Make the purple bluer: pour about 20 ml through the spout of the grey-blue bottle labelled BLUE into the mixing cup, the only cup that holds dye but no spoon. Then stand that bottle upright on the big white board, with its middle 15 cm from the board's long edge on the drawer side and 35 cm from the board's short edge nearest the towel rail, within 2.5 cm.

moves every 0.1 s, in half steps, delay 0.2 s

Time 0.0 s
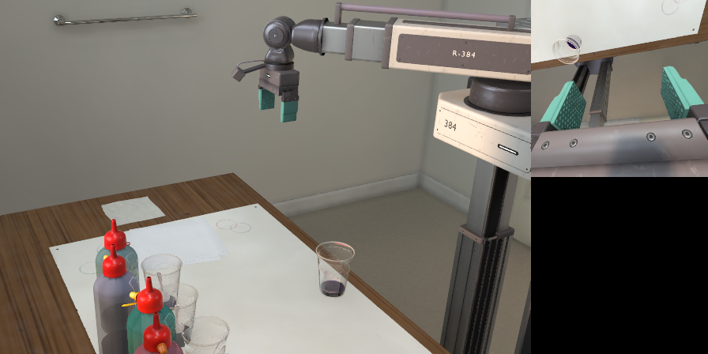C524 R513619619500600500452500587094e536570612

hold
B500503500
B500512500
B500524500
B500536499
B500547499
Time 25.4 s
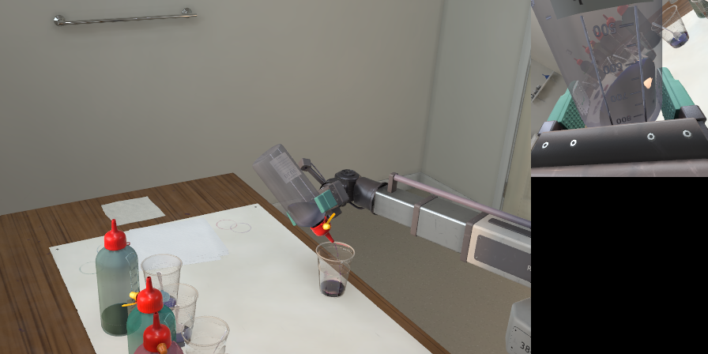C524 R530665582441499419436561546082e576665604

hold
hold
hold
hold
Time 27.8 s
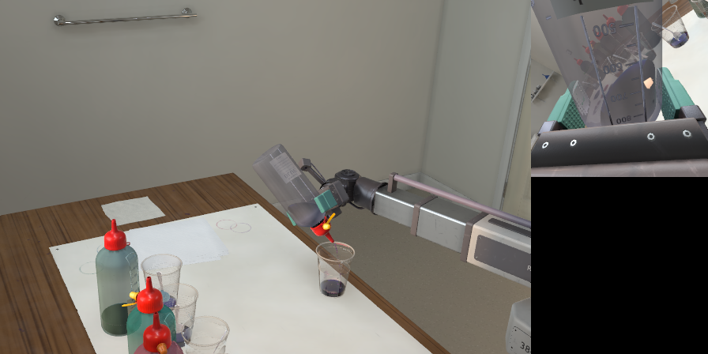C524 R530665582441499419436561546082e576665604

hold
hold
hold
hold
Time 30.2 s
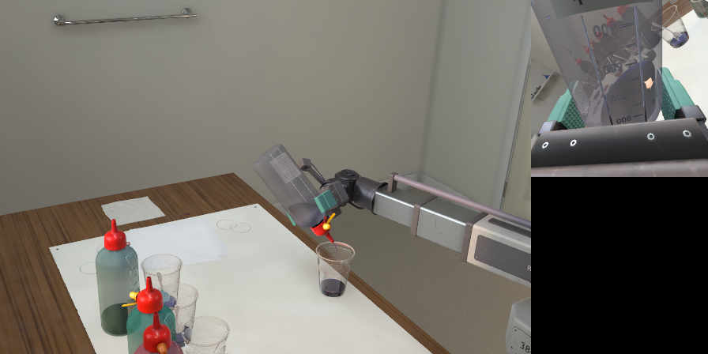C524 R530665582441499419436561546082e576665604

hold
hold
hold
hold
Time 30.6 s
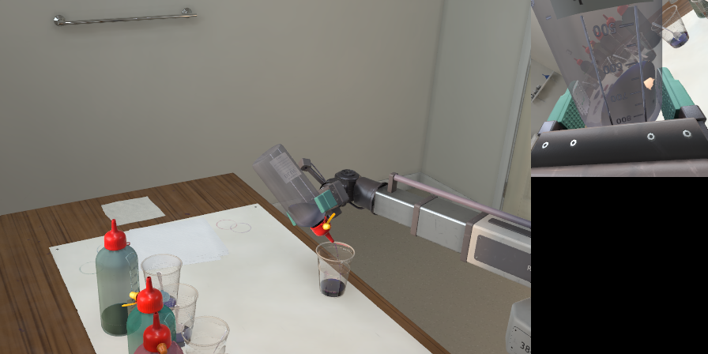C524 R530665582441499419436561546082e576665604

hold
hold
hold
hold
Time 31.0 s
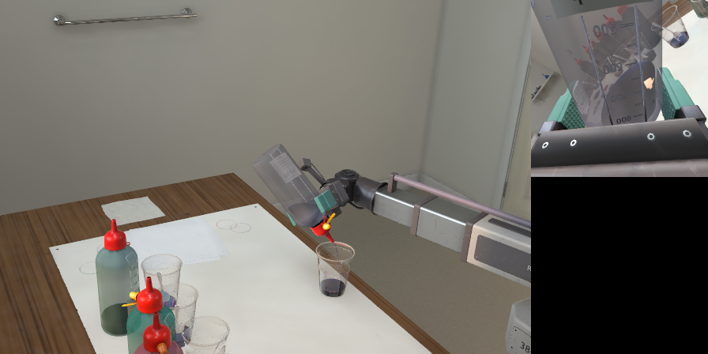C524 R530665582441499419436561546082e576665604

hold
hold
hold
hold
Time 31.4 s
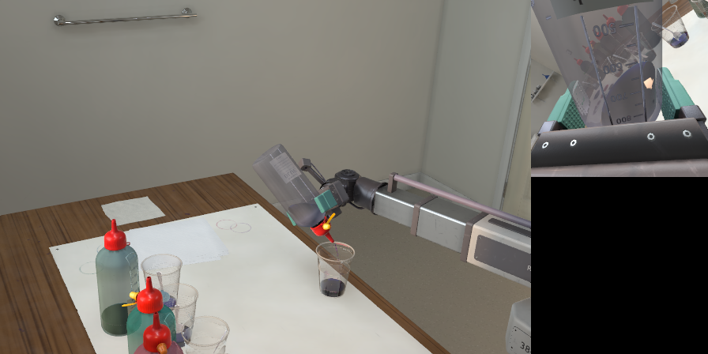C524 R530665582441499419436561546082e576665604

hold
hold
hold
hold
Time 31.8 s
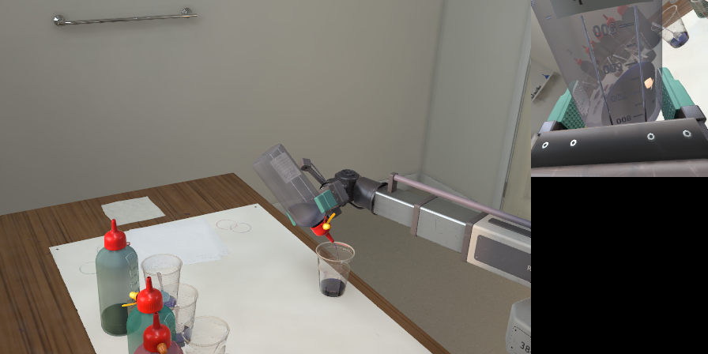C524 R530665582441499419436561546082e576665604

hold
hold
hold
hold
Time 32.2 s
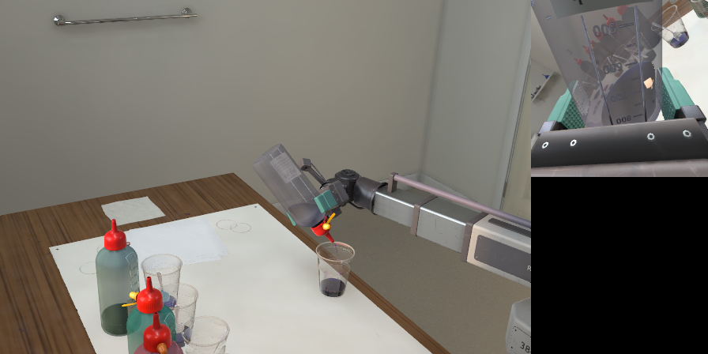C524 R530665582441499419436561546082e576665604

hold
hold
hold
hold
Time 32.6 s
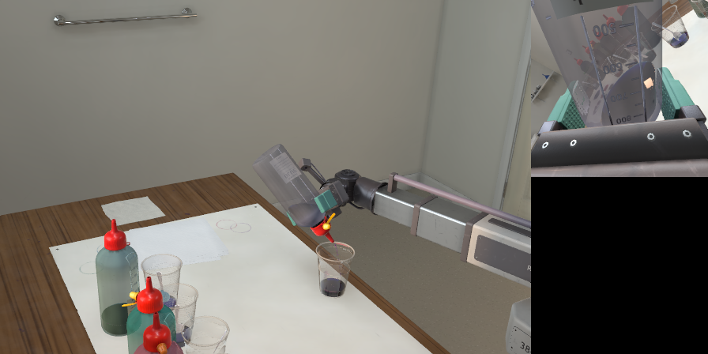C524 R530665582441499419436561546082e576665604

hold
hold
hold
hold
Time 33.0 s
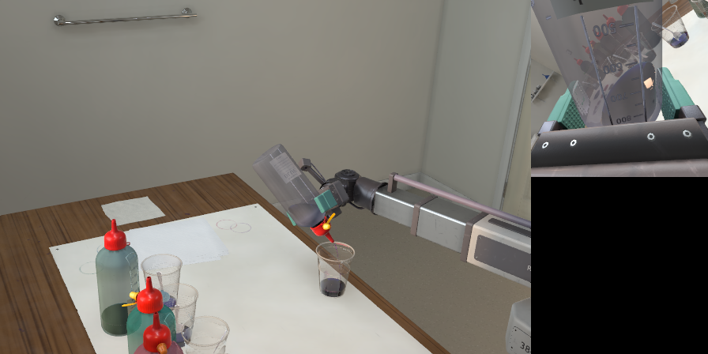C524 R530665582441499419436561546082e576665604

hold
hold
hold
hold
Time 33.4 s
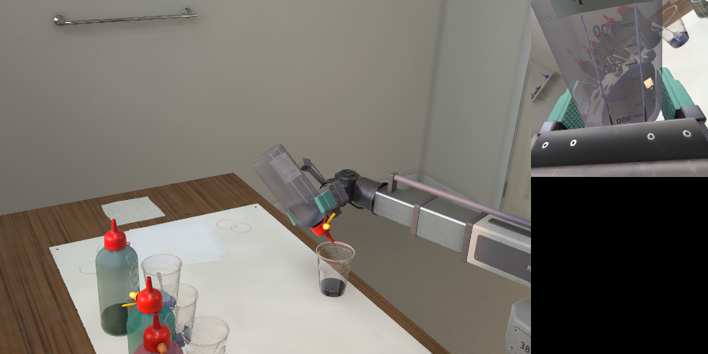C524 R530665582441499419436561546082e576665604

hold
R498500502499500496500
R493502505496500491500
R486506507490500479500
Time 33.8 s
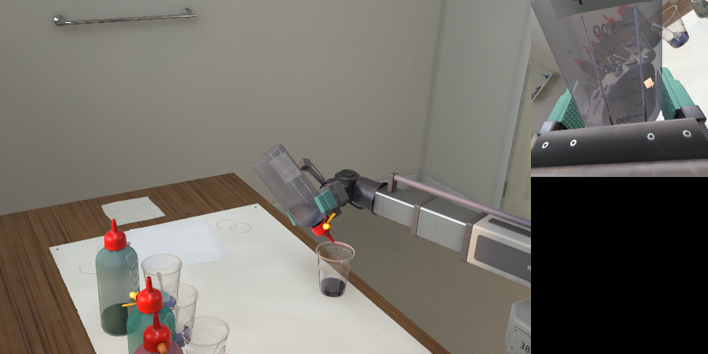C524 R530665582441499419436562546082e576665604

R479510510486500470500
R479510510485500466500
R479512512483502466500
R481510510483502466500
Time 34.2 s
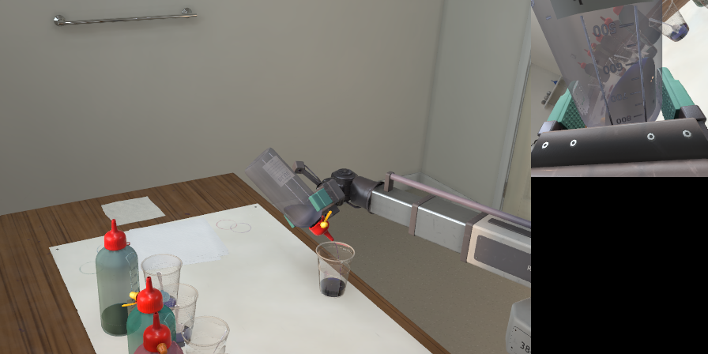C524 R526666584441502419447575541082e573665606

R483512511483502466500
R485510511483502466500
R488510510483504466500
R490510510481504465500
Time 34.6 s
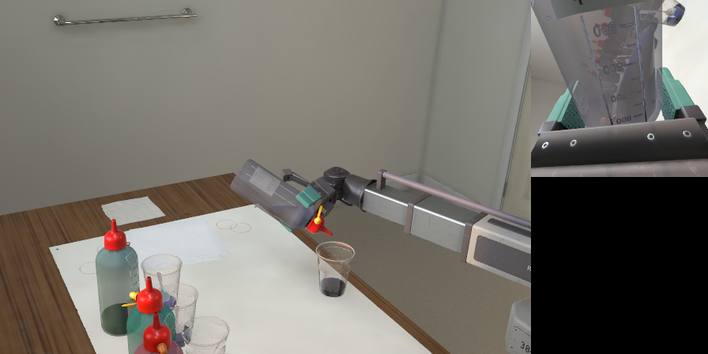C524 R523669586442507419469590531082e569665609

R492508508481504465500
R492506508479504467500
R492504507478504469500
R494500507478506471500
